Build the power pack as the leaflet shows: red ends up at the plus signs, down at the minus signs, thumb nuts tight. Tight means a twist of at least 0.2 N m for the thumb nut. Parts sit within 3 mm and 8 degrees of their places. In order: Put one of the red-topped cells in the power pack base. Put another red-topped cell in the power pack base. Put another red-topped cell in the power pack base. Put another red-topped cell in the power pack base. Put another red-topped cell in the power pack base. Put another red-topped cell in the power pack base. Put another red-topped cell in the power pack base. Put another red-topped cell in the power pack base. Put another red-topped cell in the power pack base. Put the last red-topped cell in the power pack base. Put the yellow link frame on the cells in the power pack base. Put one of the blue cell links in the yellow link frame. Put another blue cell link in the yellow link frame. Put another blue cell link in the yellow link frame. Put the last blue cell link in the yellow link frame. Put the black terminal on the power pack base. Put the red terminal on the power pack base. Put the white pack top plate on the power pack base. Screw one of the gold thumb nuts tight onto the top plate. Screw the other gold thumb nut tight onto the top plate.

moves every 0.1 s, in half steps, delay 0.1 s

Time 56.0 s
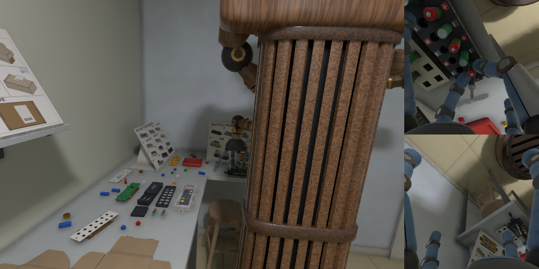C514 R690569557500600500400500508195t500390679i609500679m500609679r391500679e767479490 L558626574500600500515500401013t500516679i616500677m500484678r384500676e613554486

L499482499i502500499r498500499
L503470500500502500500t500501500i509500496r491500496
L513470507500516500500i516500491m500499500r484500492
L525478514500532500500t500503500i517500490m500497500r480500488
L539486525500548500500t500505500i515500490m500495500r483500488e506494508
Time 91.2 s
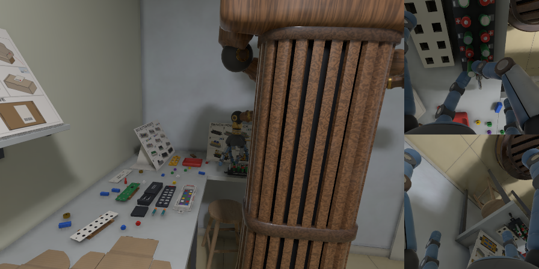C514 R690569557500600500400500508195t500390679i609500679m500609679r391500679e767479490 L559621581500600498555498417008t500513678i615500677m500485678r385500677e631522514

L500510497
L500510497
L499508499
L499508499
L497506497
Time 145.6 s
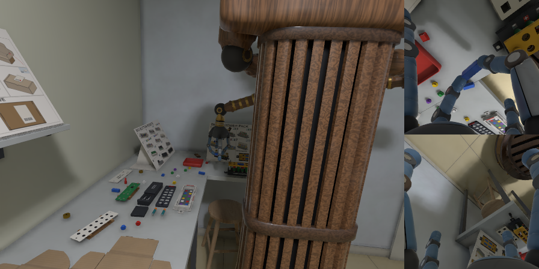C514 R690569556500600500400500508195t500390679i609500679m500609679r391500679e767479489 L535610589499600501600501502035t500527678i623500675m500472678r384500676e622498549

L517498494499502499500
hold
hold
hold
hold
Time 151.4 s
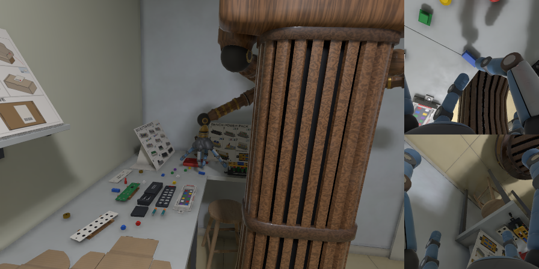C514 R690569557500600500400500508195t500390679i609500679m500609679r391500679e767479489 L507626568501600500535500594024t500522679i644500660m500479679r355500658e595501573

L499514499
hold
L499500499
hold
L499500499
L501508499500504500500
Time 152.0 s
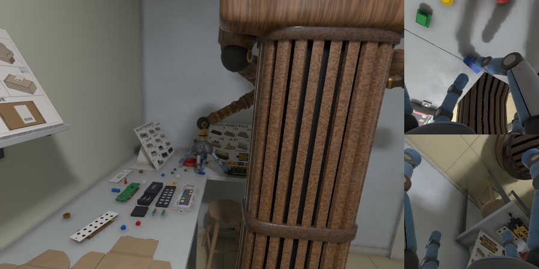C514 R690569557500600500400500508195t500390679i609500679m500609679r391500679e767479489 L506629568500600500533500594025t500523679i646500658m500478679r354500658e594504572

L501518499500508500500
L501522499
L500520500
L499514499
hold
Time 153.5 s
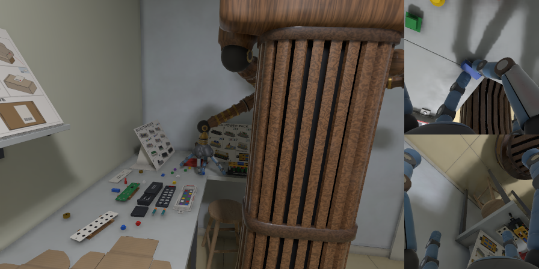C514 R690569557500600500400500508195t500390679i609500679m500609679r391500679e767479489 L507635568500600500538500593010t500515679i645500659m500485679r356500659e594508571

Lt500491496i492500506r508500506
Li492500506r508500505
Li492500505r508500505
L499496499i492500505m500512494r508500505
L499478499i492500505r507500504
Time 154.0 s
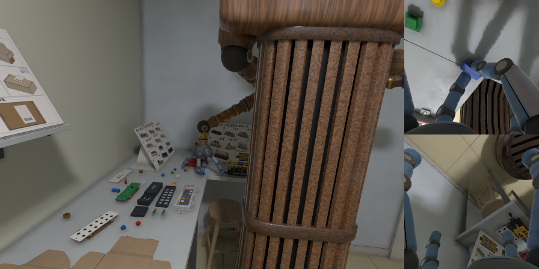C514 R690569557500600500400500508195t500390679i609500679m500609679r391500679e767479489 L507635568500600500538500593009t500513679i633500667m500484678r368500667e594508571

L499458499i492500505r507500504
L499438499i491500505r506500504
L507428498501498499500
L531434499501496499500i495500502r506500503
L559446500500494500500i496500501r506500503
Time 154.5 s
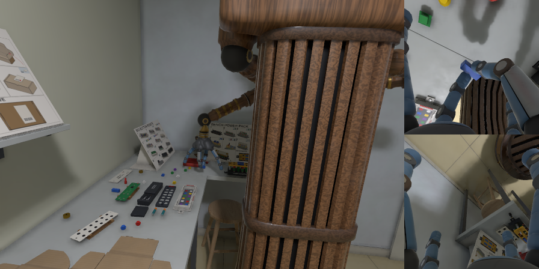C514 R690569557500600500400500508195t500390679i609500679m500609679r391500679e767479489 L508622568500600500537500593009t500513679i619500676m500484679r378500674e597500572

L586462500497492500500
L600476500499490499500
L605488501500488500500
L605494504500488500500e575458427
L605496504499488499500e582484407
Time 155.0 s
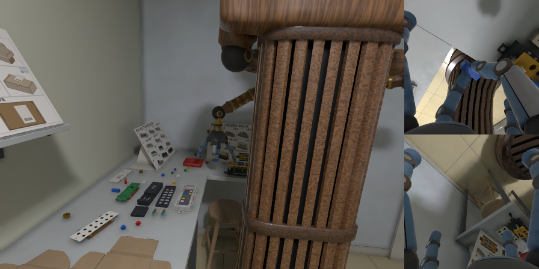C514 R690569556500600500400500508195t500390679i609500679m500609679r391500679e767479489 L531613569500600501529499596009t500513679i615500677m500484679r384500677e614482561

L605498501499490499500e576498399
L605502501500490500500e570502394
L603504503501490499500e556488410
L596504501500490497500e544496416
L586504503500490497500e535498426
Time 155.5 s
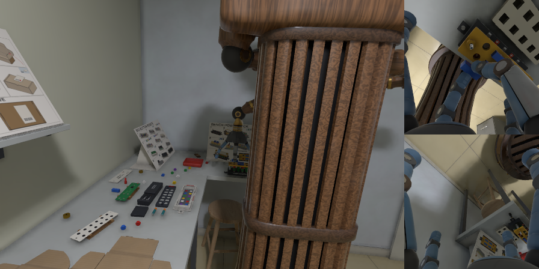C514 R690569556500600500400500508195t500390679i609500679m500609679r391500679e767479490 L560613570499600500519500598009t500513679i615500677m500484679r384500677e634479535

L572508501500492500500e527510432
L561512499501494499500e522510444
L541514500e511510467
L523516499501498499500
L507512498
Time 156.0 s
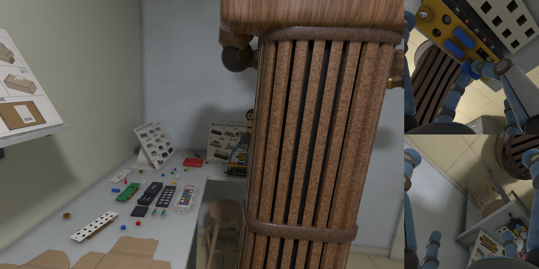C514 R690569556500600500400500508195t500390679i609500679m500609679r391500679e766479490 L579615571500600500512500599009t500513679i615500677m500484679r384500677e641480518

hold
L499498499
hold
hold
hold
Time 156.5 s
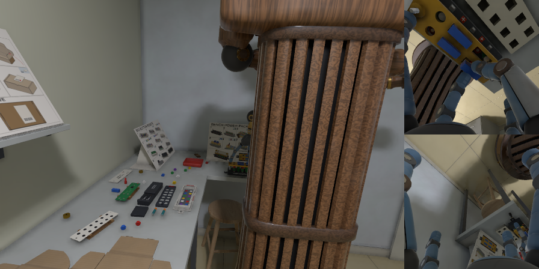C514 R690569557500600500400500508195t500390679i609500679m500609679r391500679e766479490 L581617571500600501511499599009t500513679i615500677m500484679r384500677e642481518

L499498499499500501500
L499500499499502504500
L500500500500504506500
L501500499502504507500e509514470
L500498497502502507500e508522464
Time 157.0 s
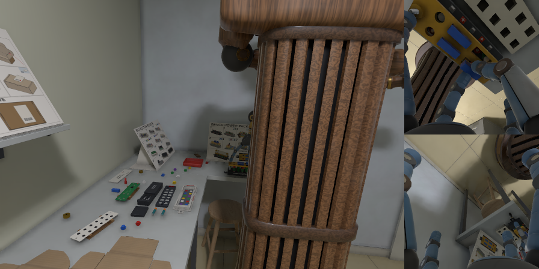C514 R690569557500600500400500508195t500390679i609500679m500609679r391500679e766479490 L581617571497600500513500599009t500513679i615500677m500484679r384500677e642481517

L500498497502502507500e507526463
L499500499500502506500
L499508499500502503500
L499510499
L497508497
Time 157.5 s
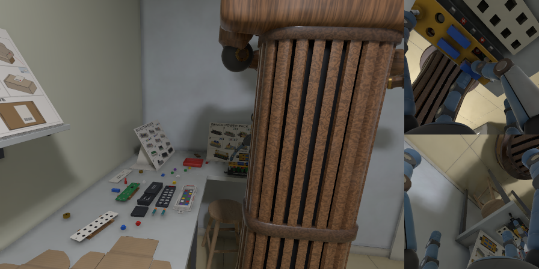C514 R690569556500600500400500508195t500390679i609500679m500609679r391500679e766479490 L581618571492600501515500599009t500513679i615500677m500484679r384500677e644486510

L497506497
hold
Lt500492495m501511494
hold
hold
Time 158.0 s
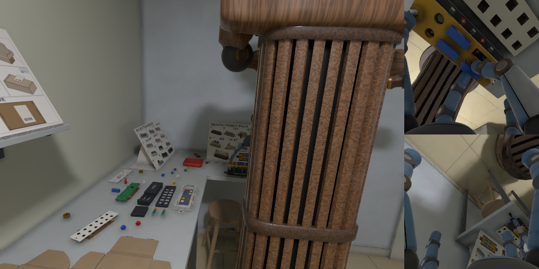C514 R690569556500600500400500508195t500390679i609500679m500609679r391500679e766479490 L581619571492600501514500599009t500513679i616499676m499484679r384500677e643487509

L499498499
hold
hold
hold
Lt500496498m500506497
L497500500500500500500t500499500i500499500m500501500
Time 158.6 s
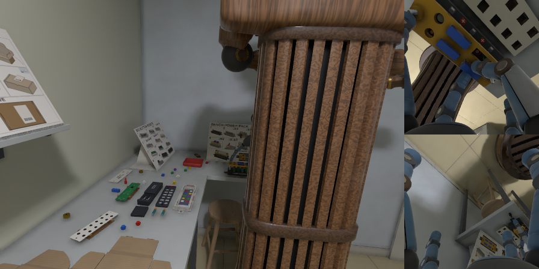C514 R690569557500600500400500508195t500390679i609500679m500609679r391500679e766479490 L581619571492600501514500599009t500513678i616499676m500484679r384500677e644487509

Lt500501500i500499500m500499500
L497498497t500502500i500501500m500498500
Lt500502499i500501500m500498499
L497498497t500502499i502501499r498500499
L497488497t500502500m500499500
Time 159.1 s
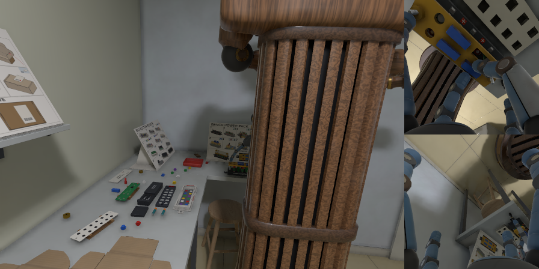C514 R690569557500600500400500508195t500390679i609500679m500609679r391500679e766479490 L581619571492600501514500599014t500516678i616499676m500482679r384500677e643487510

L494478497
L474480493i510500495r490500495
L451488488t500501500i515501492m500501500r481500489
L423492484500498497500i521501488r480500488
L403494482t500504500i517501489m500498500r484500489
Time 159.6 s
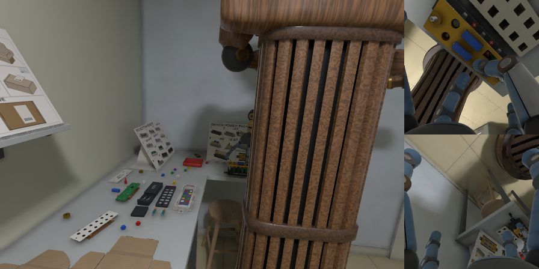C514 R690569556500600500400500508195t500390679i609500679m500609679r391500679e766479490 L574615570492600501514500599016t500518678i629500670m500481679r369500669e643486510

L394496479t500505500i512500491m500496500r490500492
L394498476i505500495r493500494
L394498476i505500496
L394500476500498497500i505500496
L393500475e456562560
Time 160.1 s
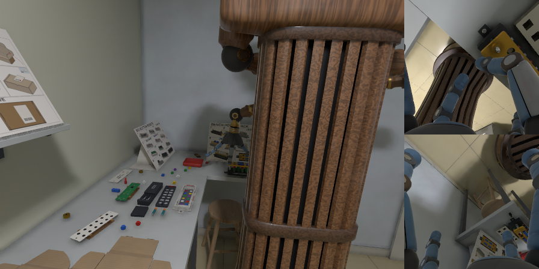C514 R690569557500600500400500508195t500390679i609500679m500609679r391500679e767479490 L546614564493600501514500599025t500523678i642500661m500478679r355500658e637498523

L393500475e450566555
L393500472e444564555
L395500469e437562557
L397500465499498499500e433564555
L398498463e426564551
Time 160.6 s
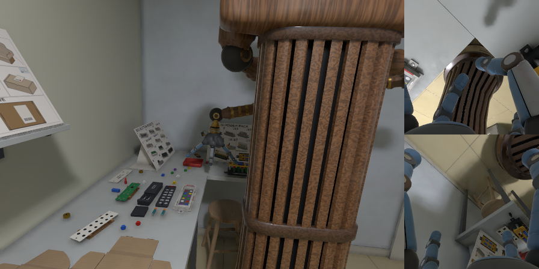C514 R690569557500600500400500508195t500390679i609500679m500609679r391500679e767479490 L518614556495600501513500599025t500523678i646500658m500478679r355500658e622516539

L399500459501498499500e420562546
L399500456e415562542
L400500455e411562538
L402500456e407560531
L400500455499498499500e401560526
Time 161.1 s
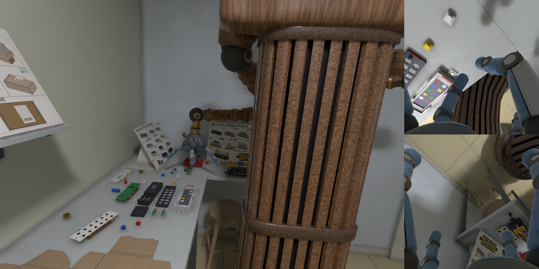C514 R690569557500600500400500508195t500390679i609500679m500609679r391500679e767479489 L493614546496600501512500599025t500523678i646500657m500478679r355500658e598534552

L400500455
L400502455501500499500
L400500455
L400500455
L400500455500498500500e395542493
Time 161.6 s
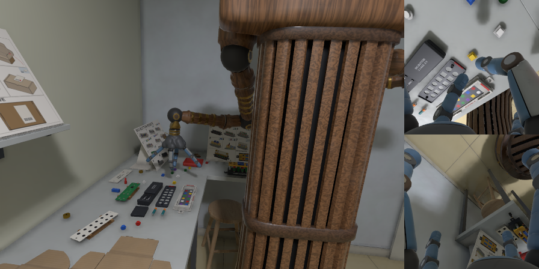C514 R690569557500600500400500508195t500390679i609500679m500609679r391500679e767479489 L464614532498600500512500599025t500523678i646500657m500478679r355500658e568549557

L402500453e393538486
L400500455501498501500e393532486
L402500456
L402500456501498501500
L400502455
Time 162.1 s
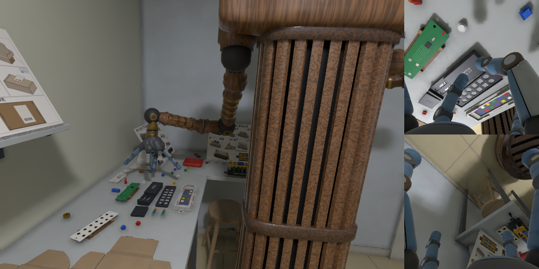C514 R690569556500600500400500508195t500390679i609500679m500609679r391500679e767479489 L437614520499600500510500599025t500523678i646500657m500478679r355500658e538559553

L400504455501500501500
L402508456501500501500
L403512457
L405522459500498503500
L412534463
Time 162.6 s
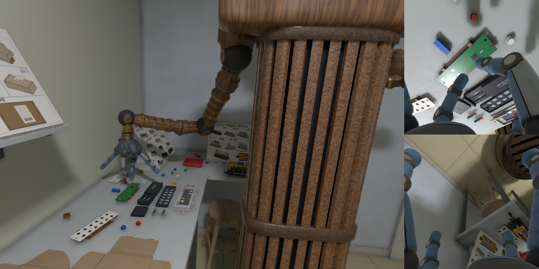C514 R689568556500600500400500508195t500390679i609500679m500609679r391500679e767479489 L411617508501600500510500600025t500523678i646500657m500478679r355500658e508559547

L431546472
L452550481
L476540491
L491528498500500503500
L499514501
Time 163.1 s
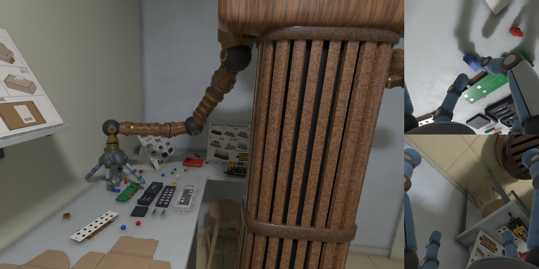C514 R689568556500600500400500508195t500390679i609500679m500609679r391500679e767479489 L397628502501600500509500600025t500523678i646500657m500478679r355500658e493558540

L500504500
hold
hold
hold
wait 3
L501502499500506500500
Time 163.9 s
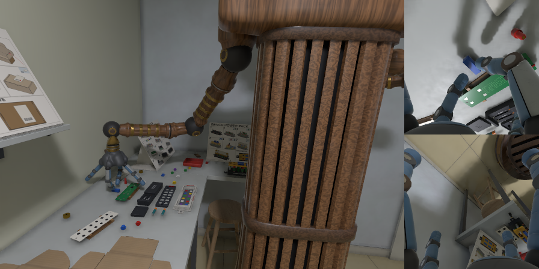C514 R689568557500600500400500508195t500390679i609500679m500609679r391500679e767479489 L397630502500600500509500600025t500523678i646500657m500478679r355500658e493559540

L503506497500512500500
L503510497501514501500
L501512499501512501500
L501516499500508500500
L501518499
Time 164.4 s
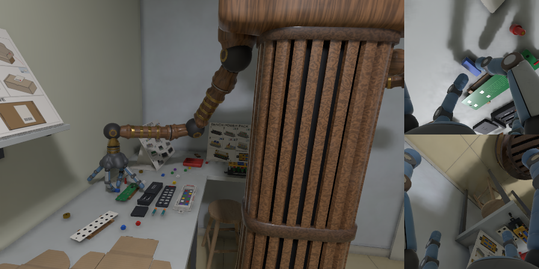C514 R689568557500600500400500508195t500390679i609500679m500609679r391500679e767479489 L398632502500600500519500598025t500523678i646500657m500478679r355500658e495560538

L501514499
L500506497
hold
hold
Lt500498501m500503500
Lt500492501m500505500
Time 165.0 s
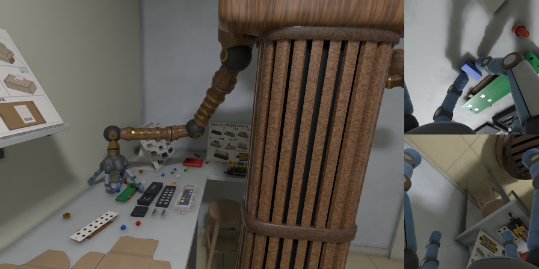C514 R689568557500600500400500508195t500390679i609500679m500609679r391500679e767479489 L398635502500600500520500598025t500523678i646500657m500478679r355500658e495561537

Lt500490500m500505500
Lt500494500m500506500
Lt500497500m500506500
Lt500497498m500503498
Lt500494496i497500503m500507495r503500503
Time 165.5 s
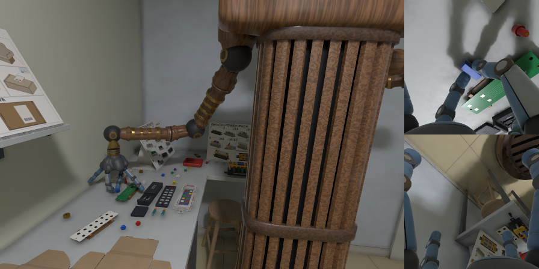C514 R689568557500600500400500508195t500390679i609500679m500609679r391500679e767479489 L398635502500600500520500598011t500514680i646500657m500483680r355500658e495561537

Lt500491495i493500506m500511493r508500506
L501500499i493500506
Lt500492496i492500506m500512494r508500506
Li492500506r508500506
Li492500506r508500505
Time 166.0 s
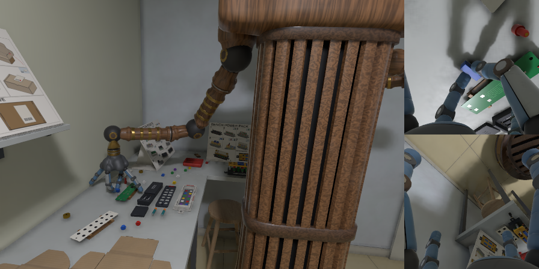C514 R689568557500600500400500508195t500390679i609500679m500609679r391500679e767479489 L398635502500600500520500598009t500513679i638500664m500484679r363500665e495561537

L499496499i492500505r508500505
L499478499i492500505r508500505
L501456499i493500504r508500505
L503436500i493500504r509500505e495484520
L509426502e497482524
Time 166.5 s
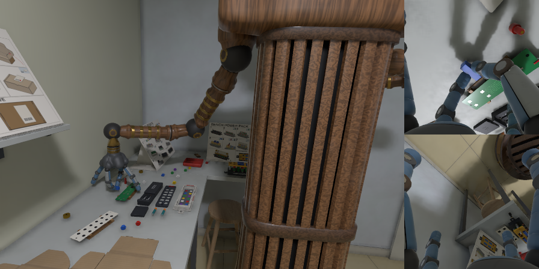C514 R689568557500600500400500508195t500390679i609500679m500609679r391500679e767479489 L398630502500600500520500598009t500513679i626500672m500484679r376500673e495561538

L533432514i495500502r504500502
L561446526r503500501
L582464535i497500501r503500501
L595478541i496500502m500512493e589502536
L601488544500498497500e597496540
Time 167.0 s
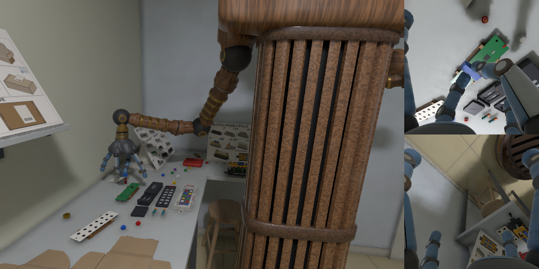C514 R689568557500600500400500508195t500390679i609500679m500609679r391500679e767479489 L410614507499600500520500598009t500513679i619500676m500484679r384500677e505560545

L602492545e602498528
L602498542e604498520
L601500544500498497500
L601502544
L601502544
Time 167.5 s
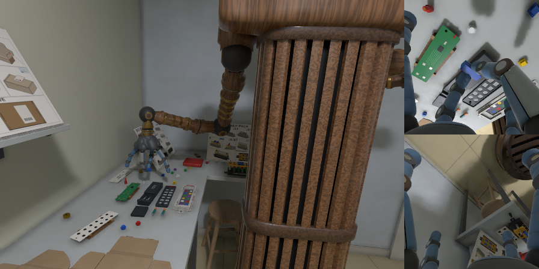C514 R690569557500600500400500508195t500390679i609500679m500609679r391500679e767479489 L437612520498600500518500598009t500513679i615500677m500484679r384500677e535559553

L601502544500498494500
L601500544
L598500544
L600502545500498497500
L601502544
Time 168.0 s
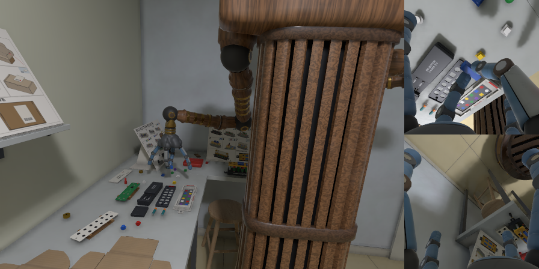C514 R690569557500600500400500508195t500390679i609500679m500609679r391500679e767479489 L464612532499600501517500599009t500513679i615500677m500484679r384500677e565551557

L600500542e610448487
L598500544e607446478
L598502544499498499500e604438476
L598500544e598434473
L598500544e593434466
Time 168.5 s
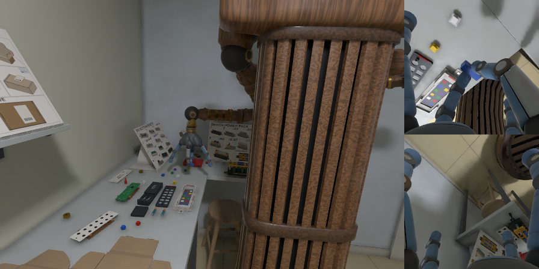C514 R690569557500600500400500508195t500390679i609500679m500609679r391500679e767479489 L492612545499600500515500599009t500513679i615500677m500484679r384500677e595535553

L598500541e587432461
L599500540500498497500e583432457
L601500535
L601500535
L601498535
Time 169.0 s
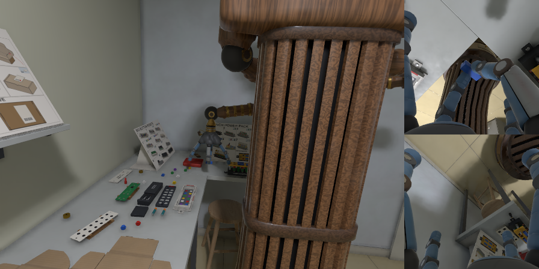C514 R690569557500600500400500508195t500390679i609500679m500609679r391500679e767479490 L520613557500600500514500599009t500513679i615500677m500484679r384500677e619517542

L602498531500498500500
L602500531e553440442
L602500534e546444444
L602500534e537444450
L603498532501498499500e531446455
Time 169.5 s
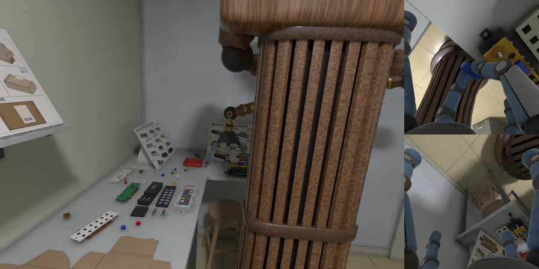C514 R690569556500600500400500508195t500390679i609500679m500609679r391500679e767479490 L548613567500600500513500599009t500513679i615500677m500484679r384500677e634500528

L602500531
L599500531
L586506527
L570512521
L543518512500498500500
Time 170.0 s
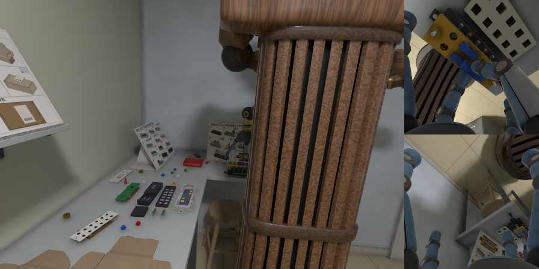C514 R690569556500600500400500508195t500390679i609500679m500609679r391500679e767479490 L575613576500600500512500599009t500513679i615500677m500484679r384500677e641488517

L520520505
L504514501
hold
hold
hold
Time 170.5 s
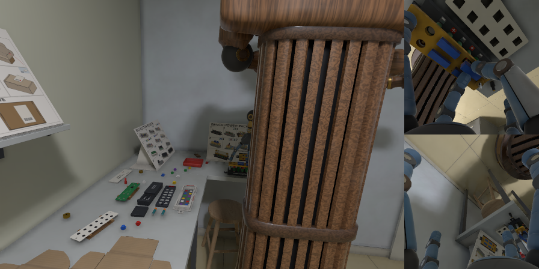C514 R690569557500600500400500508195t500390679i609500679m500609679r391500679e766479490 L582617578499600500511500599009t500513679i615500677m500484679r384500677e641489516

hold
hold
L496498499
hold
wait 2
L499498499500502500500
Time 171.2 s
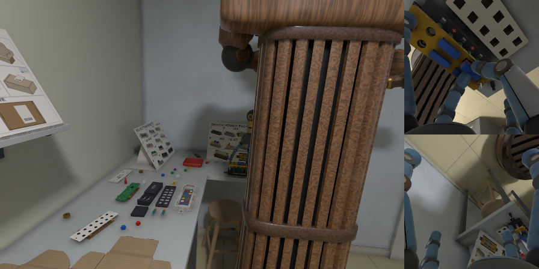C514 R690569557500600500400500508195t500390679i609500679m500609679r391500679e767479490 L581617578500600500511500599009t500513679i615500677m500484679r384500677e641489516

L499500499499504499500
L497502500
L497506500
L499508499
L497508497
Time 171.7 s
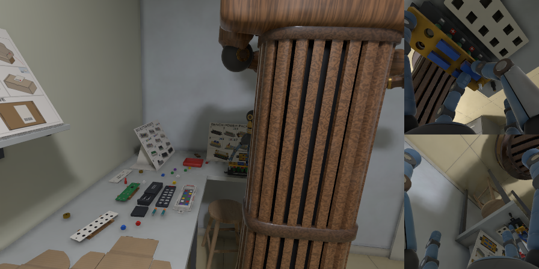C514 R690569557500600500400500508195t500390679i609500679m500609679r391500679e767479490 L581618579500600499513501599009t500513679i615500677m500484679r384500677e641489517

L497506497
Lm501510494
hold
hold
Lt500496498m500505498
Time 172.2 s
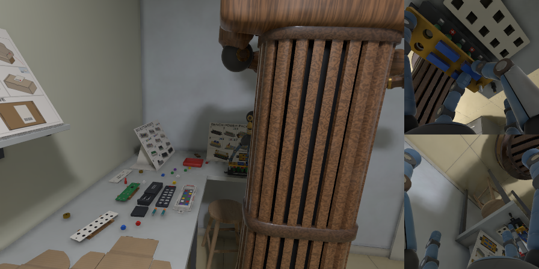C514 R690569557500600500400500508195t500390679i609500679m500609679r391500679e767479490 L581619579500600499513501599009t500513679i615500677m500485678r384500677e641490517

Lt500501500m500500501
Lm500499500
Lt500501499m500498500
L499500499t500501499m500497500
L499496499
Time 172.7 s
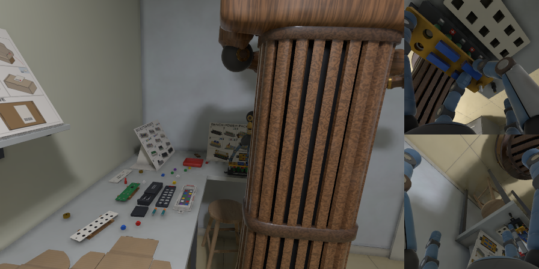C514 R690569557500600500400500508195t500390679i609500679m500609679r391500679e767479490 L581619579500600499513501599012t500516680i615500677m500485677r384500677e641490517

L500484497m500496501
L504472496501504499500
L525470488501518501500t500502500i511500494m500499501r489500494
L542476481501530501500i517500491m500501501r481500489
L533488484500522500500t500501500i517500490r480500488e511514450
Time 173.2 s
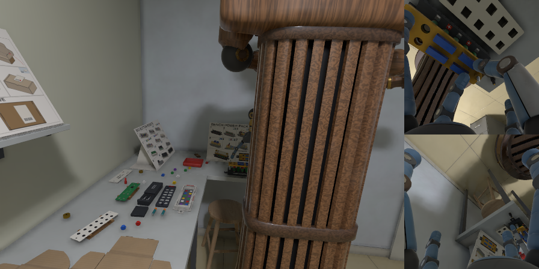C514 R690569557500600500400500508195t500390679i609500679m500609679r391500679e767479490 L585614577500600500522500598017t500518679i621500675m500481679r379500674e642487513

Li516500489m500501500r482500488e504538460
Li514500489r488500491e499552466
Li511500492r493500494e496552469
Li506500495m500499500r496500497e494552468
L499498499e492550471
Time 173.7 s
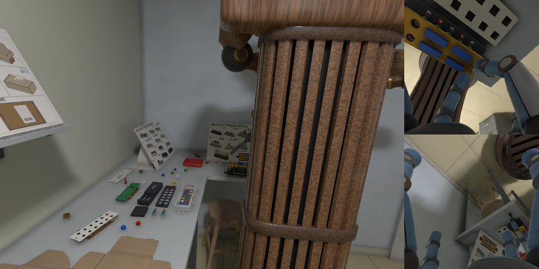C514 R690569557500600500400500508195t500390679i609500679m500609679r391500679e766479490 L588613576500600500528500596016t500518679i644500659m500482679r356500659e644496501

L505498494501504499500t500501500i501500499m500498500r499500499e490554461
L536498484501526499500e492550435
L570500471500548500500t500501500e498526422
L582514467500554500500e503500435
L575528468500550500500
